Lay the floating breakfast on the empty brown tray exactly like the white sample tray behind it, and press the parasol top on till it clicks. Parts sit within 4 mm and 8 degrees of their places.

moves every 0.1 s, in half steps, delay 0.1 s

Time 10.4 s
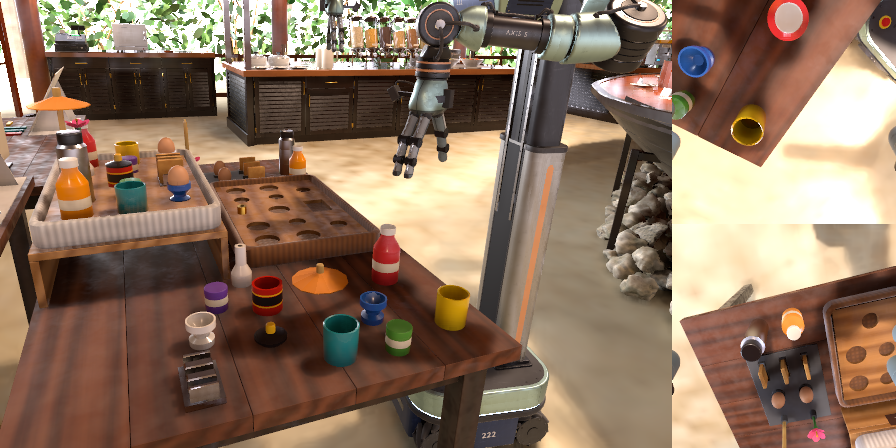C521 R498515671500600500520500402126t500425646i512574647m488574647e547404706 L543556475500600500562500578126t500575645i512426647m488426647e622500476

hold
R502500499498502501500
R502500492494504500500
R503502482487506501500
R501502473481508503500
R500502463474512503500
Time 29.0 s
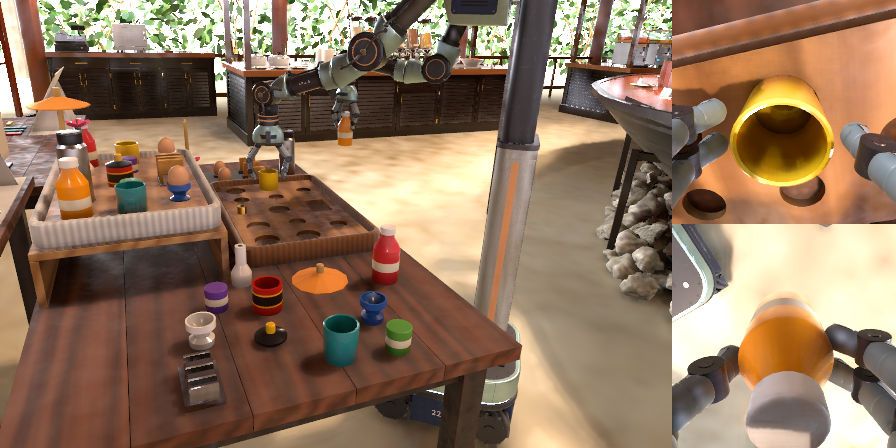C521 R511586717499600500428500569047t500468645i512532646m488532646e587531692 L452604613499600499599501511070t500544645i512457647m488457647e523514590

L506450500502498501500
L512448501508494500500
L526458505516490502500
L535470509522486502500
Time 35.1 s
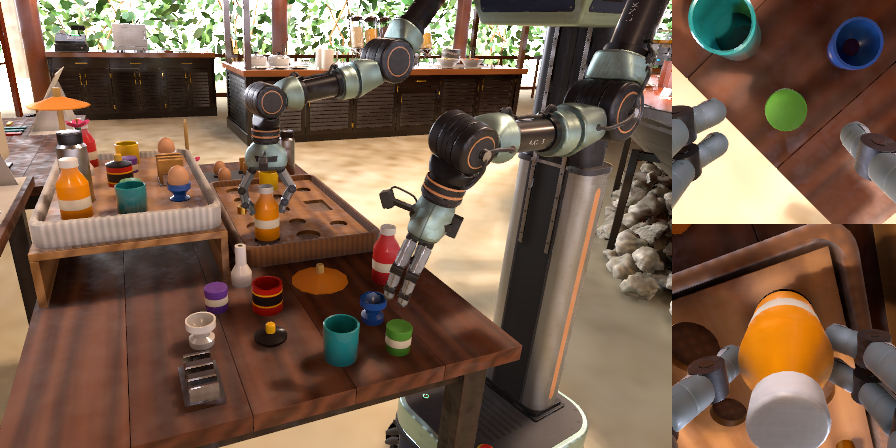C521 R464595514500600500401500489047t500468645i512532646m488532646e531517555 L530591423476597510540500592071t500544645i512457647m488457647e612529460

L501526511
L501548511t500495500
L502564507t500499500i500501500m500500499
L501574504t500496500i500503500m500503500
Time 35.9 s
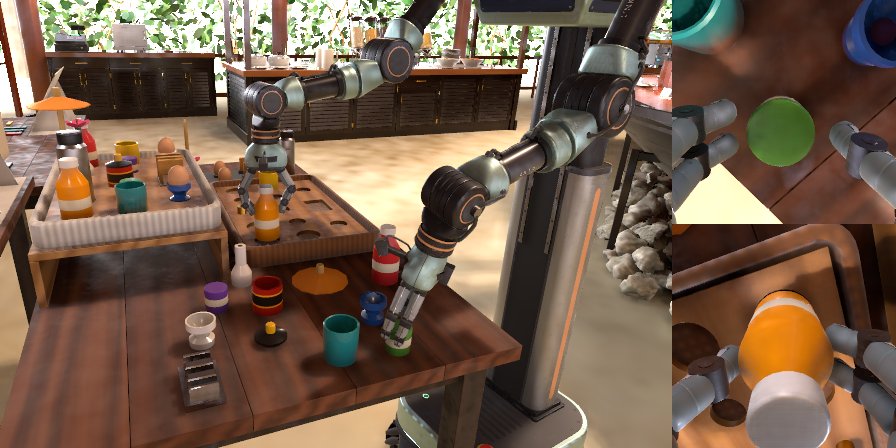C521 R464595514500600500401500489047t500468645i512532646m488532646e531517555 L530611425476597511540500592057t500537646i512463647m488463647e607527459

hold
hold
hold
R501498502500498500500t500514497i500487497 Lt500492500i500508500m500509500
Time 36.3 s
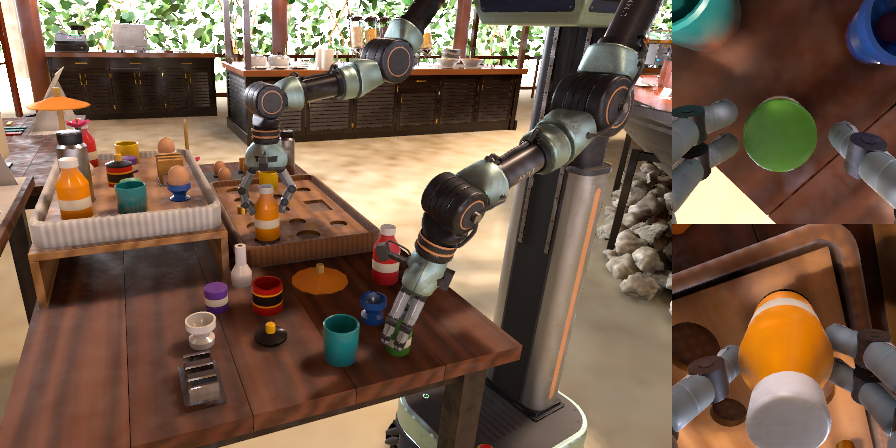C521 R464595514500600500401500489047t500468645i512532646m488532646e531517555 L530614425476597510540500592056t500537646i512464647m488464647e606526459

R501502504499498502500 Lt500488500i500512500m500512500
R503504505 Lt500488500i500512500m500512500
R503506503 L501498502t500489500i500512500m500512500
R504506501 Lt500498499i500502499m500502499
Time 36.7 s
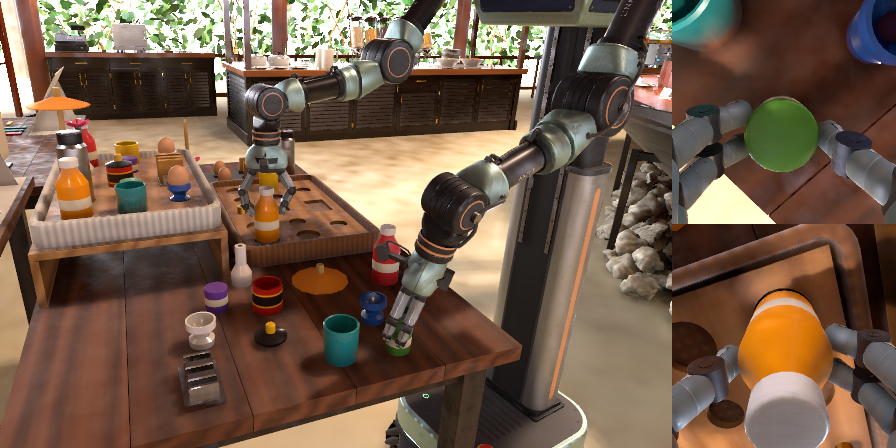C521 R464596514499600499401499488047t500467645i512532646m488532646e531517555 L530614425476597510540500592038t500528646i512473647m488473647e606526459

R502508501 Lt500495498i500504498m500503498
R502506501 Lt500493497i500504498m500504498
R501506502 Lt500491497i500507498m500507498
R501504502 L502496501
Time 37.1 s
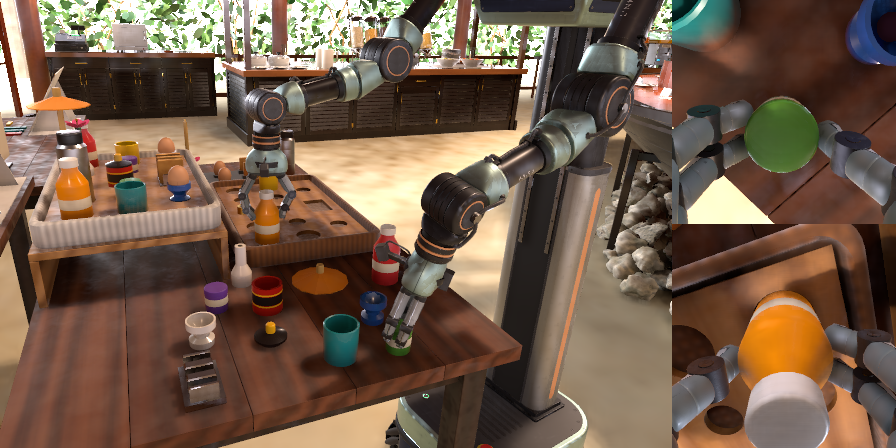C521 R464599514499600500401499488047t500467645i512532646m488532646e530517555 L530614425476597510540500592036t500527645i512473647m488474646e606526459

Lt500492498
hold
R504496501
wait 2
Rt500511498i500491498m500492499 L504478501
Rt500504500i500497500m500497500 L507454504
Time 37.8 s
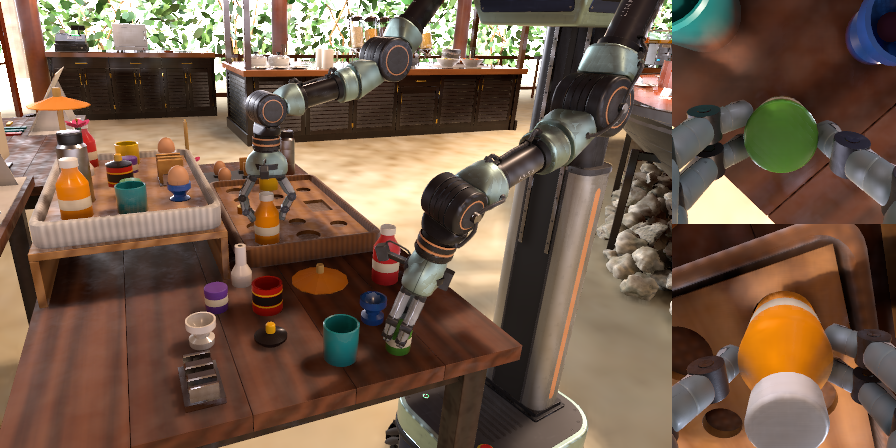C521 R464600514499600500401499488047t500467645i512532646m488532646e530516555 L530614425476597510540500592036t500526645i512473647m488474646e606526459

Rt500499500i500501500m500501500 L518428509500502500500
Rt500498500i500502500m500502500 L531412515500504500500
R503498503t500497500i500503500m500503500 L543402518500506500500
R503494503t500496500i500504500m500504500 L548404521500506500500
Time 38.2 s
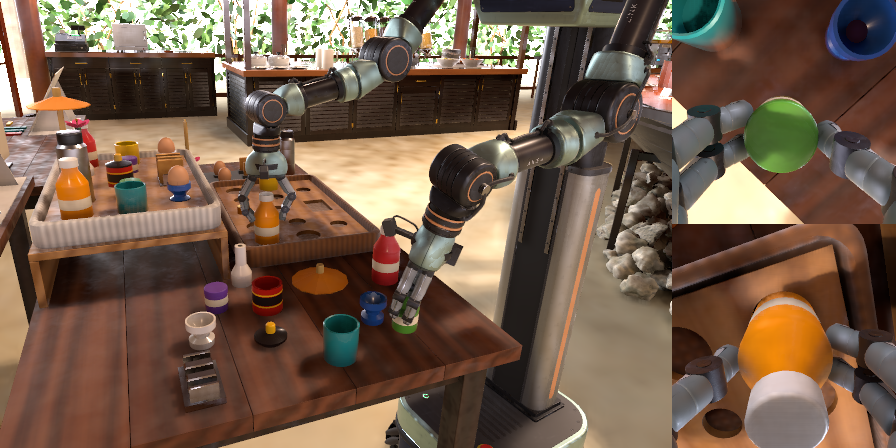C521 R464599514499600499401499488051t500465646i512534647m488533647e530516555 L533601426476597510541500591036t500526645i512473647m488474646e614530463

R503476503t500491500i500510500m500509500 L552408522501506498500
R502454501i500508500 L556410523501508498500
R502426501 L552426522502508499500
R501406502 L546444521502506499500
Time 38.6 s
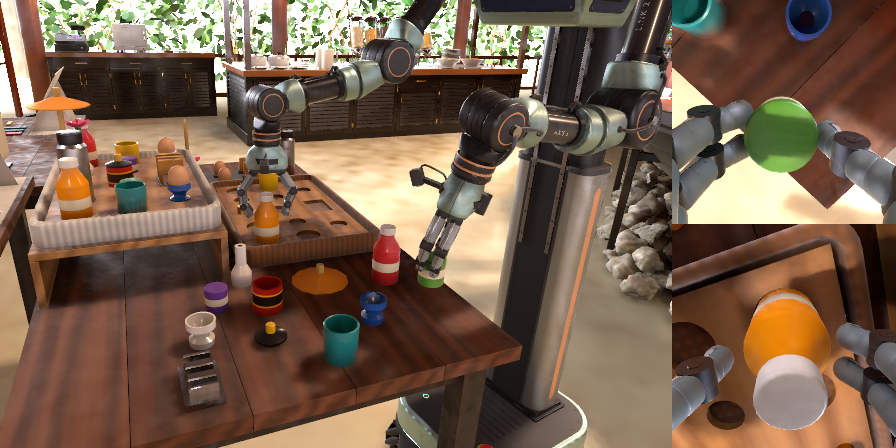C521 R464595515499600499401499488066t500458646i512541647m488540647e531518556 L543582431477597511545501589036t500526645i512473647m488474646e625533466

R497410510498504499500 L529478514
R490424522494512498500 L516500509500502500500
R479448540490522497500 L507510504
R471468552488530499500
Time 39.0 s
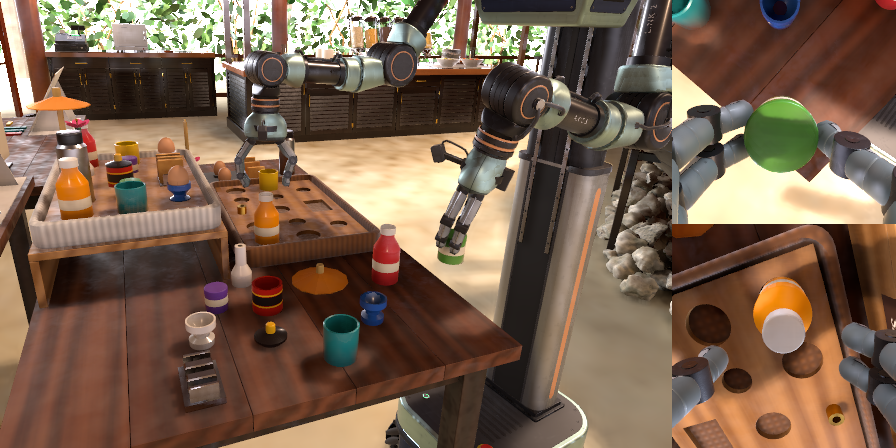C521 R463578516499600498400498492070t500456646i512543647m488543647e533520559 L550576434477597512547500588036t500526645i512473647m488474646e631534467

R468484558485534500500
R470494556485534500500
R475500547487528501500
R482502535489520501500
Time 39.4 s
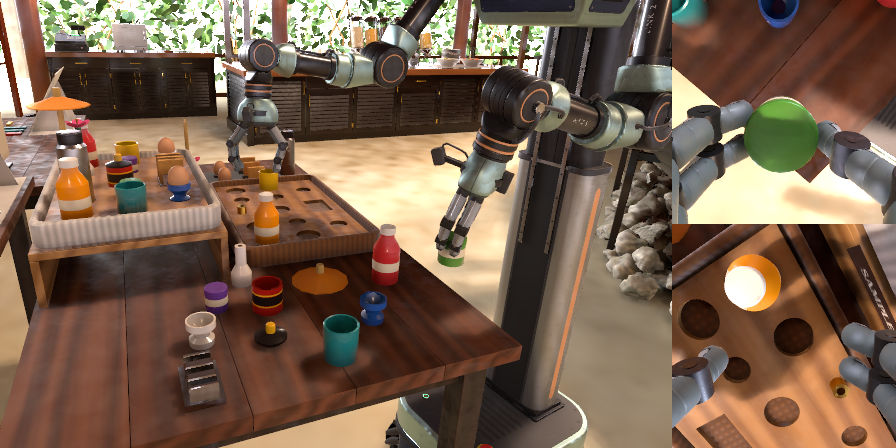C521 R457574527497599489401499514070t500456646i512543647m488543647e529521570 L550577434477597512548500588036t500526645i512473647m488474646e631534467

R491502518
hold
hold
hold
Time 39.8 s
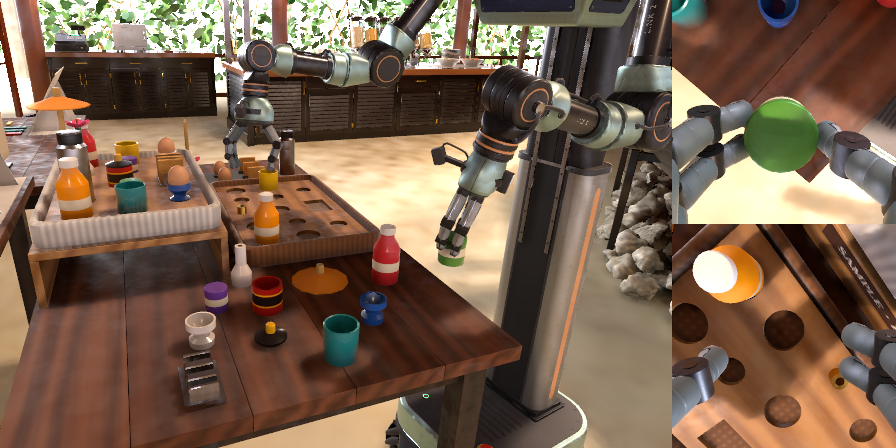C521 R454575531496599484403500523070t500456646i512543647m488543647e528520575 L550577434477597512548500588036t500526645i512473647m488474646e631534467

hold
B501497494
B503491483
B506484469
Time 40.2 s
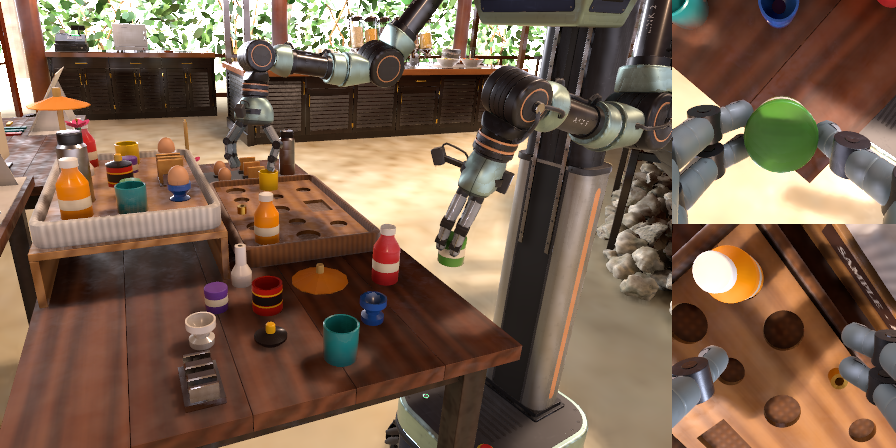C521 R454575532496599484403499523070t500456646i512543647m488543647e528520576 L549577434477597512548500588036t500526645i512473647m488474646e630534467

B508477456
B509471445
B510466436
B511463428
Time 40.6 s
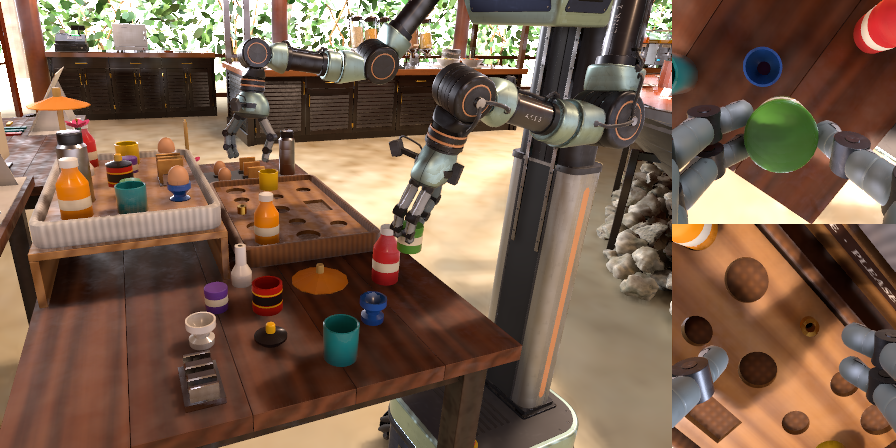C521 R448575556494599485406499534070t500456646i512543647m488543647e526520592 L531577448479597515558500582036t500526645i512473647m488474646e615534472

R505496504 B512460422
B513458419
R504496501500502500500 B513457418
B512459420
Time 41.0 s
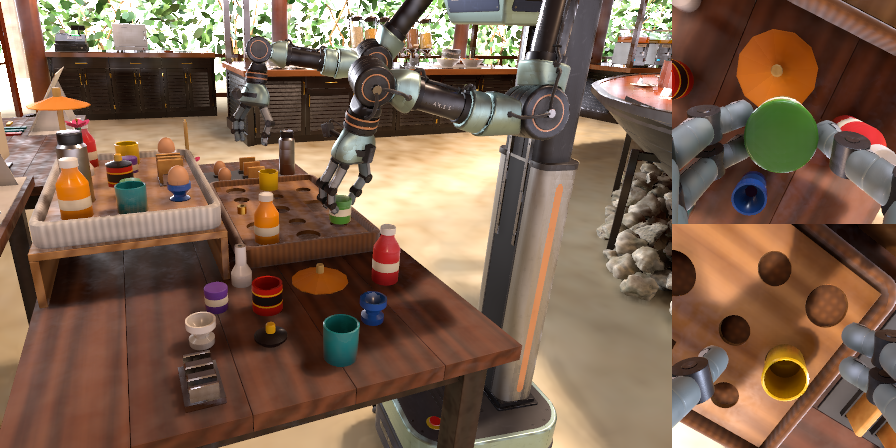C521 R443574605491599487415499553070t500456646i512543647m488543647e528521622 L501577481483597519574500567036t500526645i512473647m488474646e589534486

B512460421
B511463427
B510467437
B509472445
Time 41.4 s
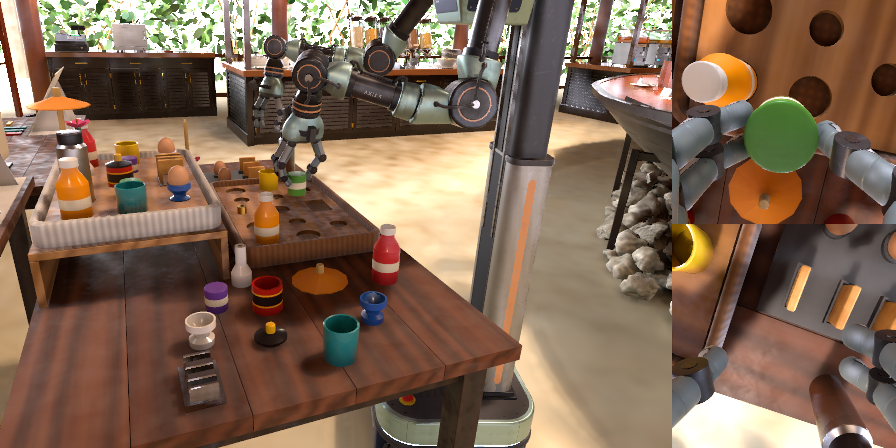C521 R448575649489599489428500570070t500456646i512543647m488543647e536521652 L481577516487597522586500552036t500526645i512473647m488474646e566534506

B507478457
B505484468
B503491482
hold
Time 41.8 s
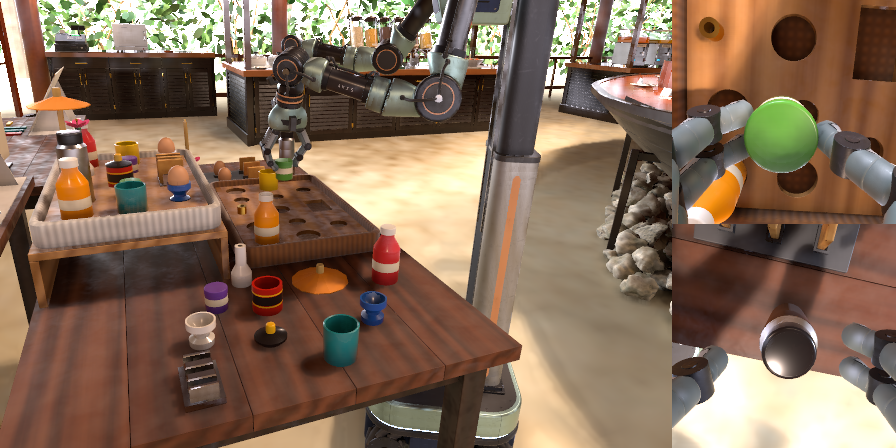C521 R458575682487599490440500580070t500456646i512543647m488543647e544521669 L471577547490597523593500538036t500526645i512473647m488474646e554534520

hold
hold
L501498498
hold
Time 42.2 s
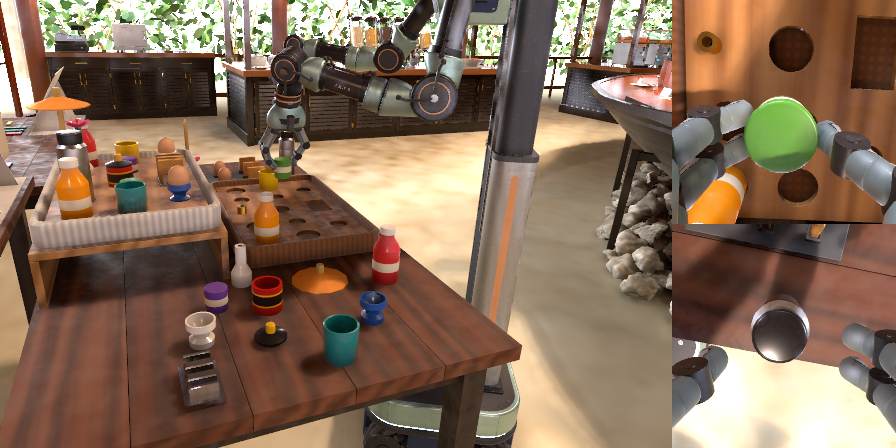C521 R459574684487599491441500580070t500456646i512543647m488543647e544521670 L470577548490597524593500537036t500526645i512473647m488474646e553534521

hold
hold
hold
hold
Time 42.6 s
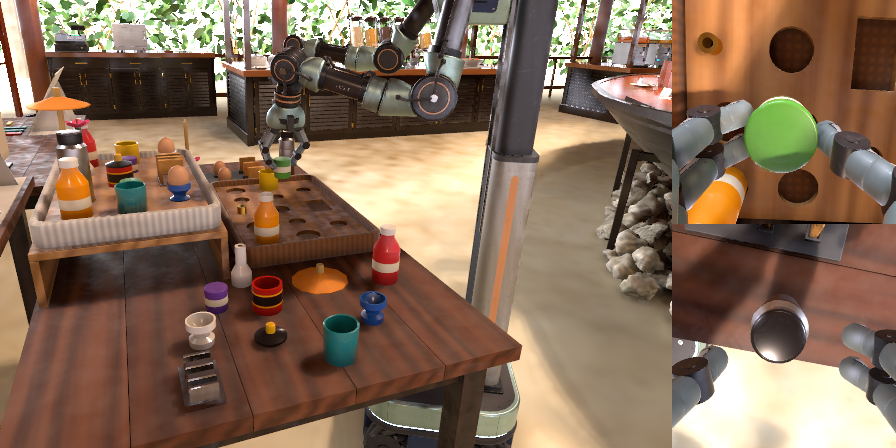C521 R459575684487599491441500580070t500456646i512543647m488543647e544520670 L470577548490597524593500537036t500526645i512473647m488474646e553534521

hold
L514510495
L527526491
L539550486
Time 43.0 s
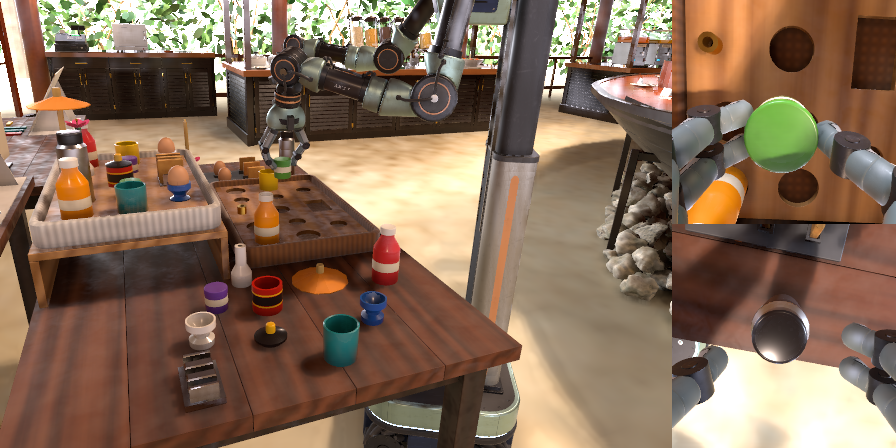C521 R459574684487599491441500580070t500456646i512543647m488543647e544520670 L470578548490597524593500537036t500526645i512473647m488474646e554534521

L542570484
L537586485502500501500
L525586490
L514574493
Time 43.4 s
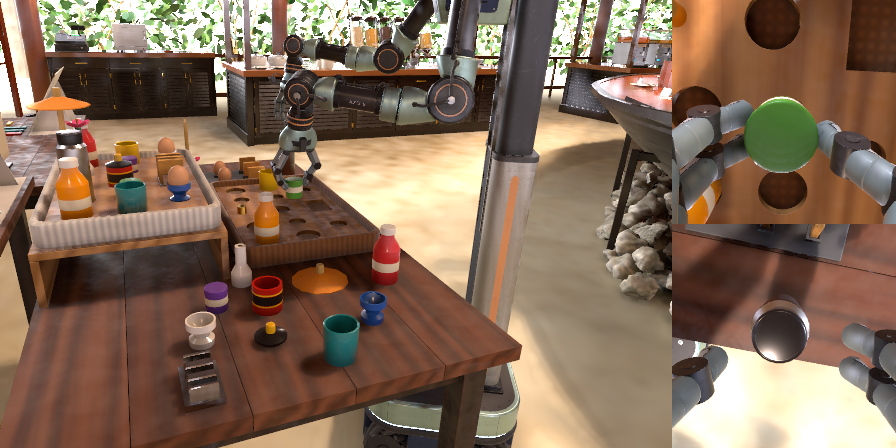C521 R459574684487599491441500580070t500456646i512543647m488543647e544520670 L478591545490597524593500537036t500526645i512473647m488474646e562534519

L506550500
L504526499
hold
L502498499
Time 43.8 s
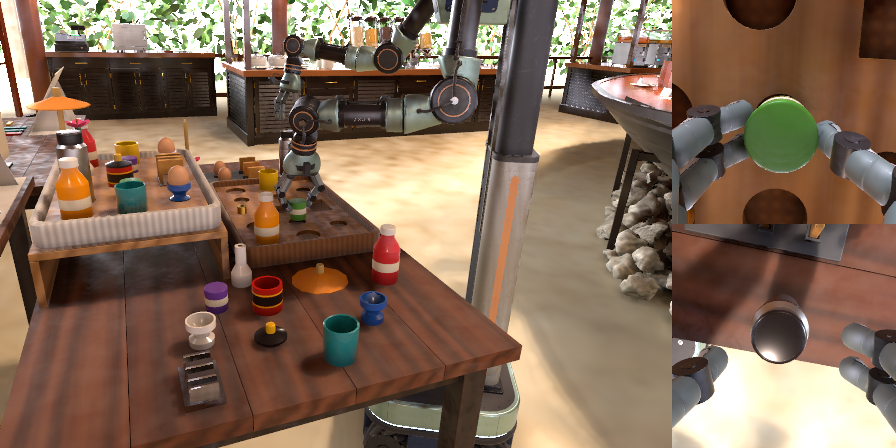C521 R459575684487599491441500580070t500456646i512543647m488543647e544520670 L479603545491596525593500537036t500526645i512473647m488474646e563534519

hold
R502500499
R504518495
R506540491
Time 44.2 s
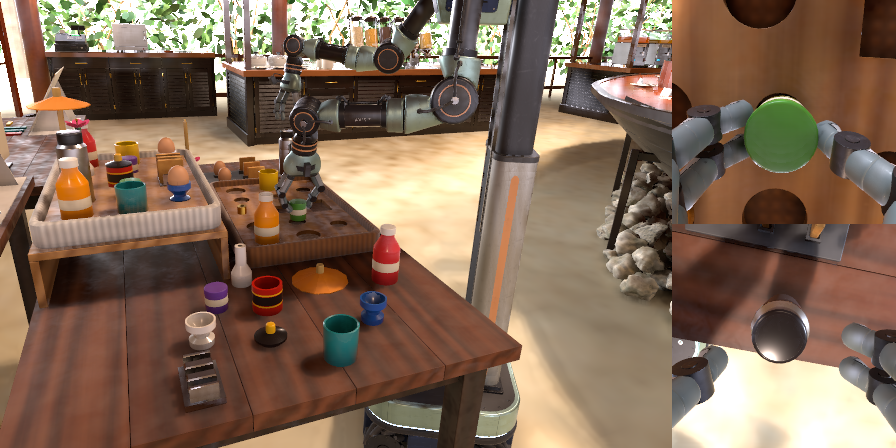C521 R459575684487599491441500580070t500456646i512543647m488543647e544520670 L480603545490596525593500537036t500526645i512473647m488474646e563534519

R506570491
R504588495
R502582499
R502556501
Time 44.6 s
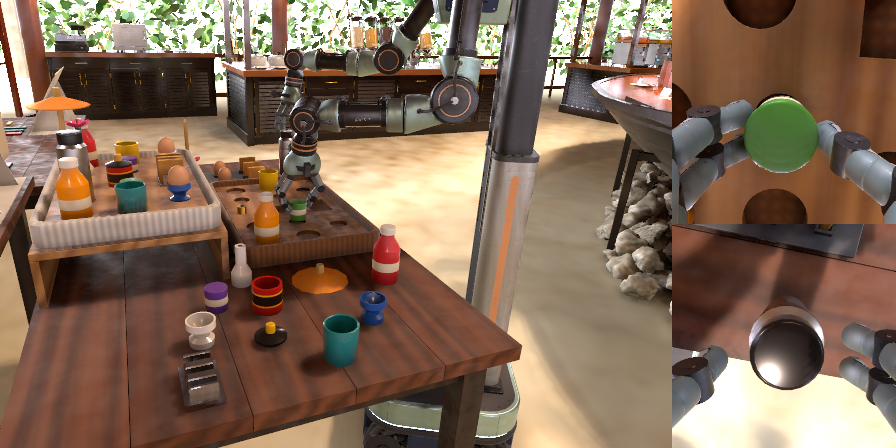C521 R460588683487599491441500580070t500456646i512543647m488543647e544521668 L480603545490596525593500537036t500526645i512473647m488474646e563534519

R502528501
R502508499
hold
hold
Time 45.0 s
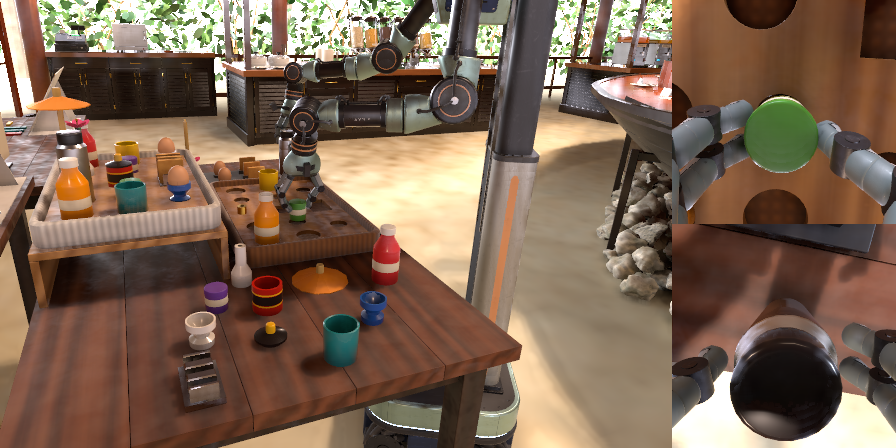C521 R460596683487599491441500580070t500456646i512543647m488543647e542520667 L479603545490596525593500537036t500526645i512473647m488474646e563534519

Rt500508500i500492500m500492500 L501500498
Rt500512500i500488500m500488500 L500504500498500499500
Rt500512500i500488500m500488500 L500508500
Rt500512500i500488500m500488500 L500508500
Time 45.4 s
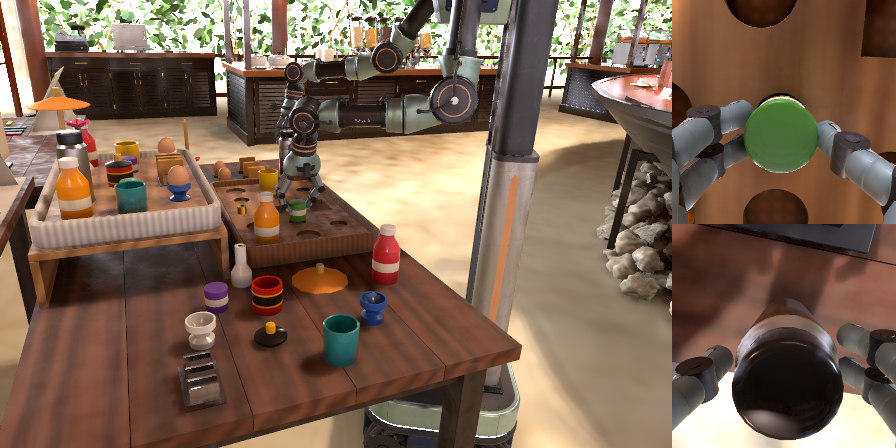C521 R460596683487599491441500580059t500462646i512538647m488537647e543521667 L479604544490597524593500537036t500526645i512473647m488474646e563534519

Rt500502499i500499499m500499499 L501508498499500502500
Rt500511497i500493498m500492498 L502508499
Rt500520493i500486496m500485496 L504510499
Rt500525492i500481495m500481495 L502510499
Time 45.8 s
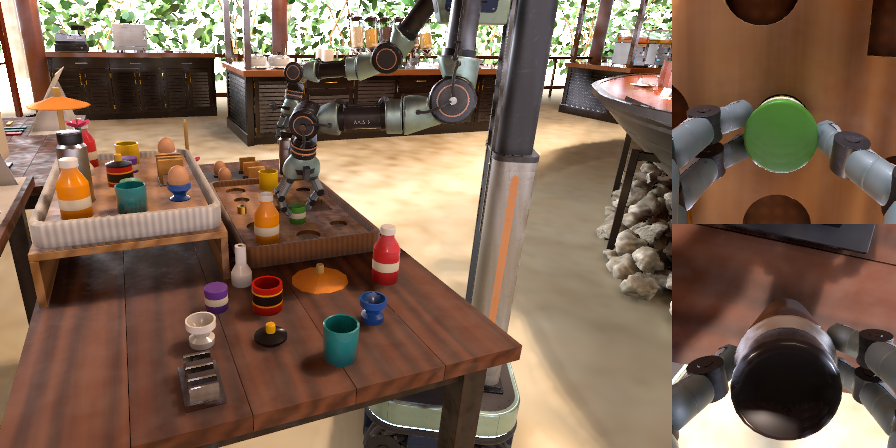C521 R460596683487599491441500580050t500467646i512533646m488533647e543521667 L479606545490597524593500537036t500526645i512473647m488474646e563534520

Rt500523493 L502508501
Rt500525492i500479495m500479495
hold
L502498499
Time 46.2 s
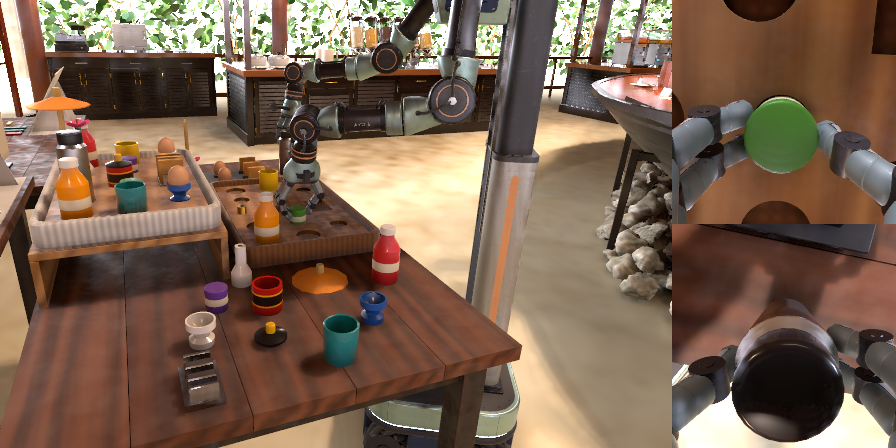C521 R460596683487599491441500580047t500468645i512533646m488532646e543521667 L479608545490597524593501537036t500526645i512474647m488474646e563534520

hold
R505486497500498500500 Lt500496499i500504499m500503499
R507470496499496502500 Lt500499500i500501500m500501500
R516456488502492509500 Lt500502500i500498500m500498500
R532446475504486518500 Lt500503500i500497500m500497500
R547444463505480520500 Lt500504500i500496500m500496500
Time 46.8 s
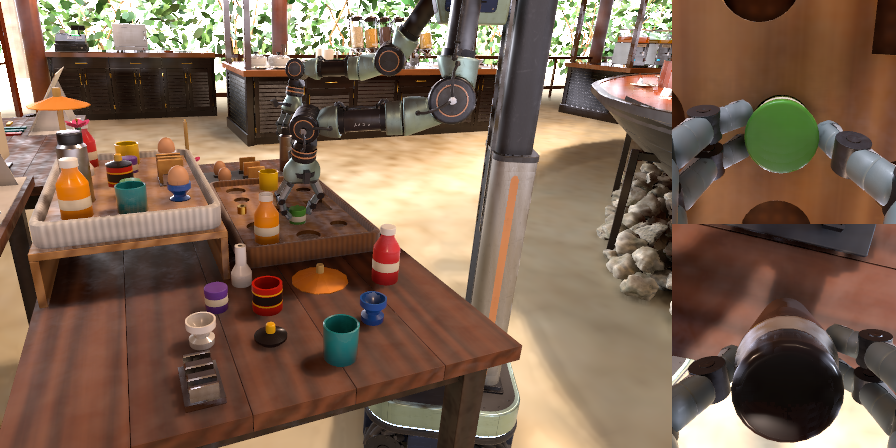C521 R460593682486599491439499579047t500468645i512532646m488532646e547523667 L479608545490597524593501537037t500527645i512473647m488473646e563534520

R559444452505474518500 L502498499t500508500i500492500m500492500
R565446445505470512500 L502490499t500514500i500486500m500486500
R568448440505466505500 L501470498
R571450438506464502500 L502446494
